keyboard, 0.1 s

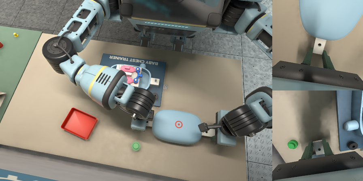R 4 703 162, 0 100 0, 17 0 98, 31. L 286 704 112, 1 100 0, 18 0 98, 31. Base. Camera 741, -2 92 38, 100 2 0

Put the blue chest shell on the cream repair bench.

R> a1 f5 x4 L> f6 x4
